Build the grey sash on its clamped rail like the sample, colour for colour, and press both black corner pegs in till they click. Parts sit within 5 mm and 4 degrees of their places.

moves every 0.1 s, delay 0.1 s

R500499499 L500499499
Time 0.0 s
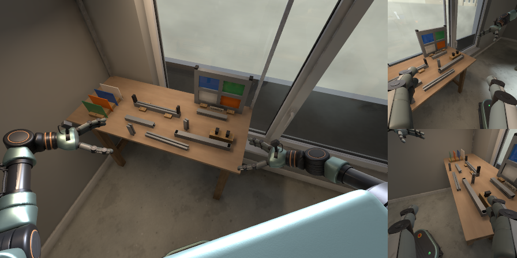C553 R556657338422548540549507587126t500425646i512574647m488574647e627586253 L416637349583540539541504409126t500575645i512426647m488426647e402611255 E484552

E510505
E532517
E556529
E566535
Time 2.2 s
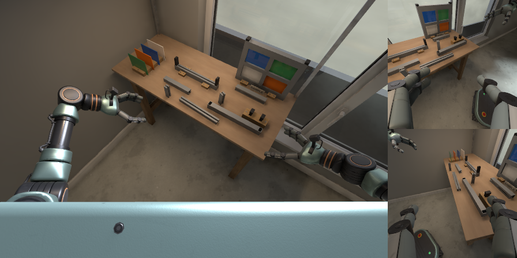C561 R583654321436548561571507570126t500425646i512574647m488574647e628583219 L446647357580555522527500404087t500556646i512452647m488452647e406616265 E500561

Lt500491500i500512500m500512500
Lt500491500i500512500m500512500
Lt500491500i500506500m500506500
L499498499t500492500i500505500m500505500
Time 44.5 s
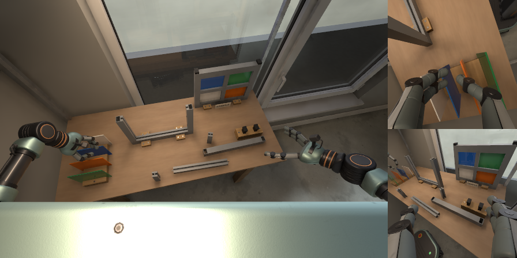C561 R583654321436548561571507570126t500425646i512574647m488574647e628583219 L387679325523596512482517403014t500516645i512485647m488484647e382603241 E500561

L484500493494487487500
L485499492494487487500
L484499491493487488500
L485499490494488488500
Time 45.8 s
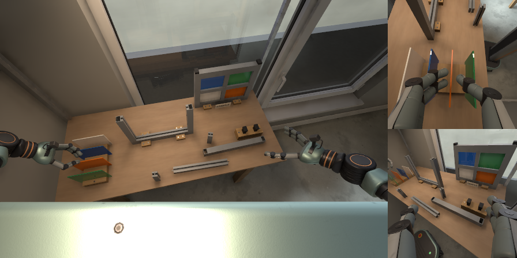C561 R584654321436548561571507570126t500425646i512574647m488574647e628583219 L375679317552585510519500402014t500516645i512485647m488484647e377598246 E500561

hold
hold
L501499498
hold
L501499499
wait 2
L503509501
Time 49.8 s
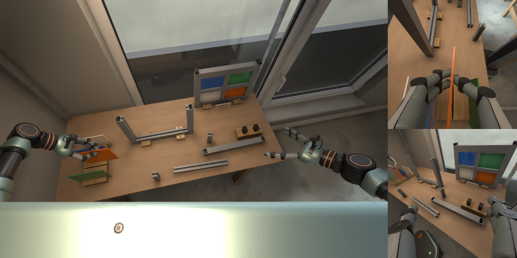C561 R583654321436548561571507570126t500425646i512574647m488574647e628583219 L397674325560580506514497401000t500507645i512492646m488492646e384604248 E500561

L544467515501504493500
L544466516501503494500
L543467517501501496500
L543468518501500497500
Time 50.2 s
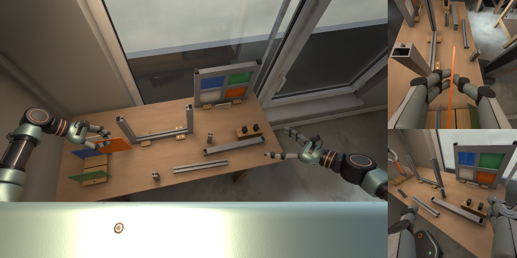C561 R583654321436548561571507570126t500425646i512574647m488574647e628583219 L413662331566575504510496401000t500507645i512492646m488492646e386606250 E500561

L544469520501499498500
L543469521501498499500
L543470522502497500500
L543471522502497501500
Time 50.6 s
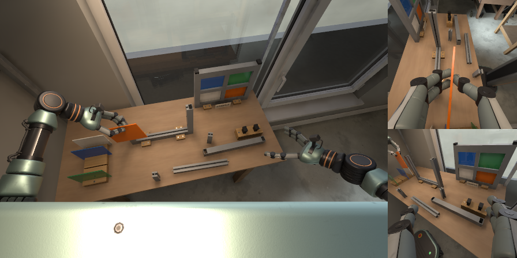C561 R583654321436548561571507570126t500425646i512574647m488574647e628583219 L431650339567574506512497401000t500507645i512492646m488492646e393611255 E500561

L544472523501497502500
L545472524501496503500
L545475525501496504500
L545477524501496505500
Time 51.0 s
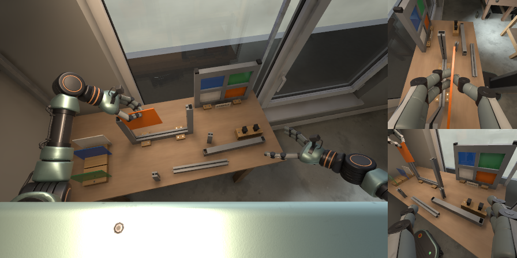C561 R583654321436548561571507570126t500425646i512574647m488574647e628583219 L452638350563577511518500402000t500507645i512492646m488492646e412617268 E500561

L545479525501496506500
L545481525501497507500
L539486522500498507500
L534490519500498506500
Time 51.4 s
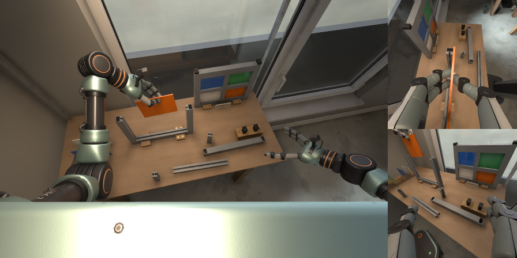C561 R583654321436548561571507570126t500425646i512574647m488574647e628583219 L470631360556582514521503402000t500507645i512492646m488492646e436617280 E500561

L524496514501499505500
L516499509501499503500
L507500504
hold
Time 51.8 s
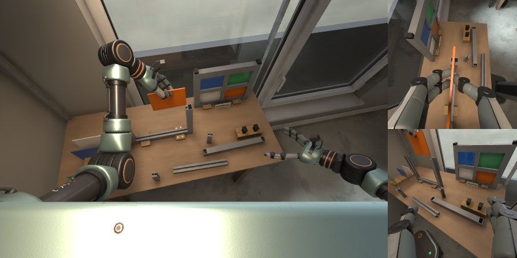C561 R583654321436548561571507570126t500425646i512574647m488574647e628583219 L478630365551584516523504403000t500507645i512492646m488492646e445614283 E500561

L498499499501500500500
hold
hold
hold
hold
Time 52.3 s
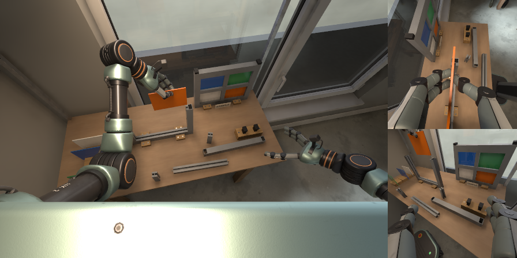C561 R583654321436548561571507570126t500425646i512574647m488574647e628583219 L478630365551584516523505403000t500507645i512492646m488492646e446614283 E500561

hold
L497498499
hold
hold
hold
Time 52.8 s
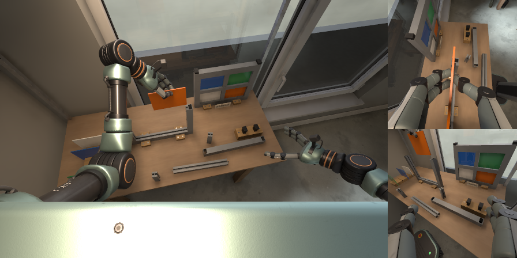C561 R583654321436548561571507570126t500425646i512574647m488574647e628583219 L478630365551584516523505403000t500507645i512492646m488492646e446614283 E500561

L500504498499500501500
L501509498498501501500
L501511498
L499510498
L499509498
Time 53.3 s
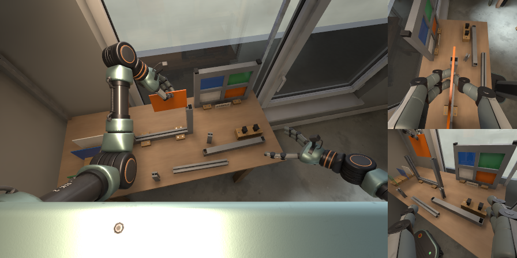C561 R583654321436548561571507570126t500425646i512574647m488574647e628583219 L478634365551585514522503402000t500507645i512492646m488492646e446615283 E500561

L498507498
hold
hold
L499499499
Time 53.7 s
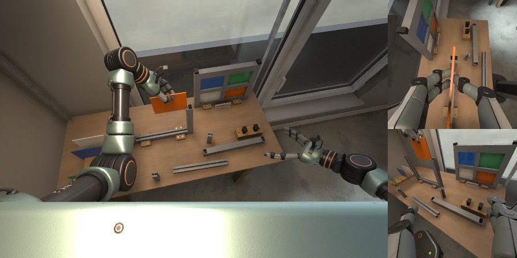C561 R583654321436548561571507570126t500425646i512574647m488574647e628583219 L478636365551585514522503402000t500507645i512492646m488492646e446615282 E500561

hold
L499501499
L499510499
L499520499
L499529498
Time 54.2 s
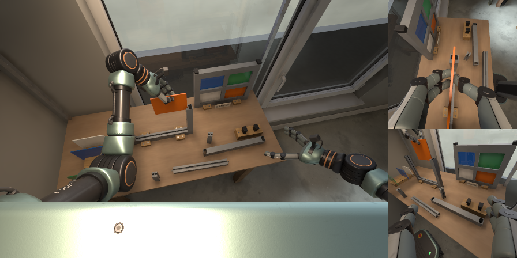C561 R583654321436548561571507570126t500425646i512574647m488574647e628583219 L478639365551585514522503402000t500507644i512492646m488492646e446615282 E500561

L499533499t500478487i500519490m500520490
L499536499
L499534499
L499535498
